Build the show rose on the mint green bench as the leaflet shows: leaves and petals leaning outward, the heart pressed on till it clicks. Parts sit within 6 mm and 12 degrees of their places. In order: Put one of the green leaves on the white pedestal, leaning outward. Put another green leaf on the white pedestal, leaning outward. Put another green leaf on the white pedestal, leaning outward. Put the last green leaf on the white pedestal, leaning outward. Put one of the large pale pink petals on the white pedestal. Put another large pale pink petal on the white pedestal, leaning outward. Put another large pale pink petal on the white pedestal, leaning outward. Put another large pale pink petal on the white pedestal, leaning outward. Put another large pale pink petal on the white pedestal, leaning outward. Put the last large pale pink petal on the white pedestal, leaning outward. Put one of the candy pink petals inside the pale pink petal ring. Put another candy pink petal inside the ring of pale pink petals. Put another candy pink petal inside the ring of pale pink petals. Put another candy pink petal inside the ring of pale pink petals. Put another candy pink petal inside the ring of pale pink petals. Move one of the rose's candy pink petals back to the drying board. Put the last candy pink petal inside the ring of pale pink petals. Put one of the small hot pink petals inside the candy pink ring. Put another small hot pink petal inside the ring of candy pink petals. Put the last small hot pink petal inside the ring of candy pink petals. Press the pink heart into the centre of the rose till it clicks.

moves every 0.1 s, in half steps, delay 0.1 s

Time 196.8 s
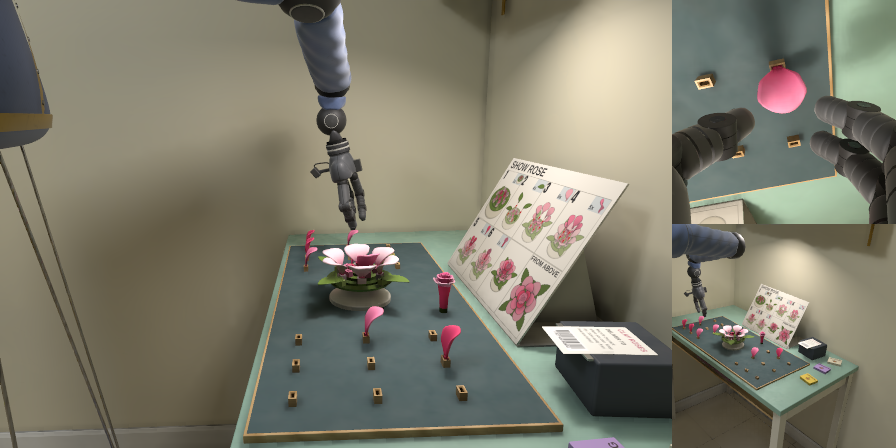C514 R513573550521598504521492597046t500465677i515534678m485533678e490452446

R496528499
R496526501
R498518502
R498510500
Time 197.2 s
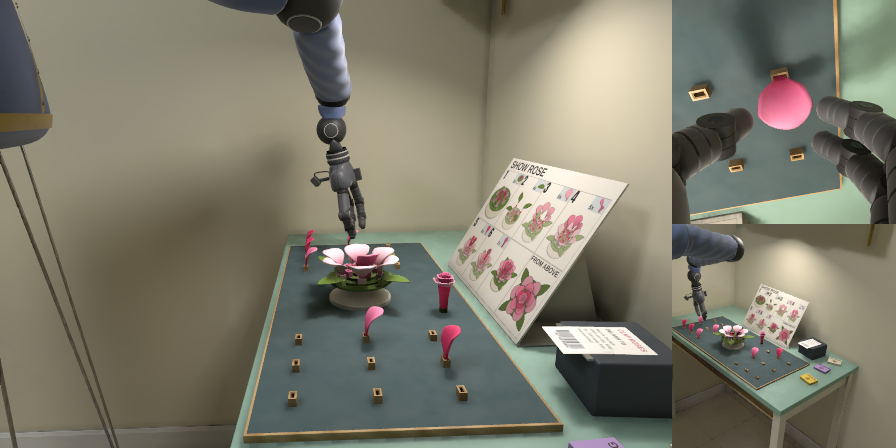C514 R512579550521598504522492597048t500464677i515535678m485534678e489456446

R498506500
hold
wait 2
Rt500505500i500495500m500496500
R498496500
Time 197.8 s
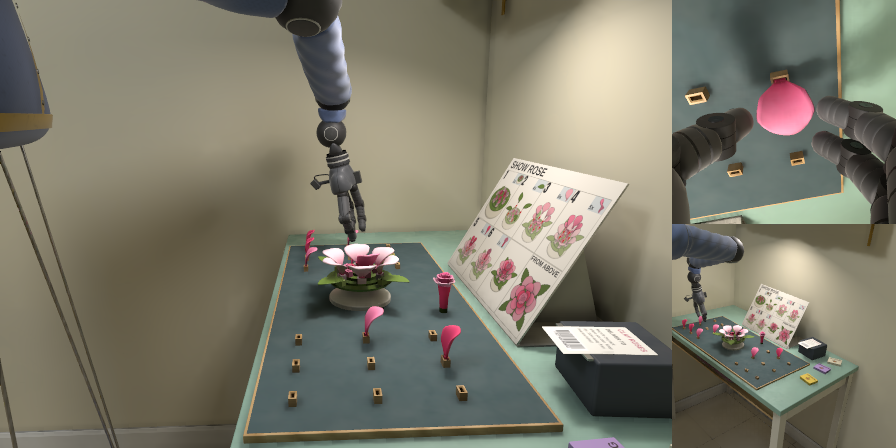C514 R513580550521598504522492597048t500464677i515535678m485534678e488457446

Rt500505500i500495500m500496500
Rt500501500i500501500m500496501
R498498500i500501500m500496501
Rt500503499i500498499m500500499
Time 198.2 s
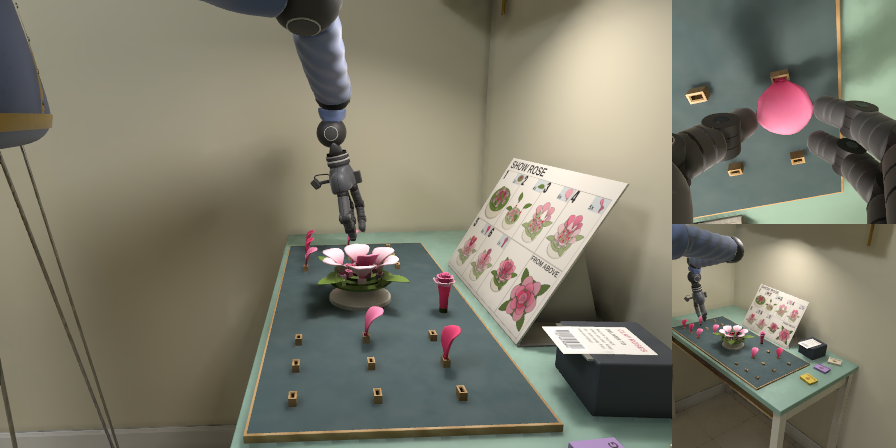C514 R513580550521598504522492597041t500468677i515532678m485530678e488457446

Rt500506499i500494499m500499499
Rt500509497i500492498m500497498
Ri500492498
Ri500491498
